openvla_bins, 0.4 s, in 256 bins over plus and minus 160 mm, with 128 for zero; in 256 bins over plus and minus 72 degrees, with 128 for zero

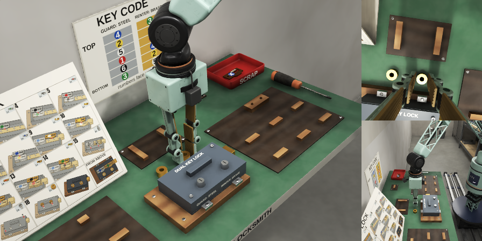R 9 76 1124, 8 80 59, 73 -45 52, 32. Base. Camera 750, -8 -81 -59

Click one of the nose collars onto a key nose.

128 127 127 128 128 128 18 128 128 128
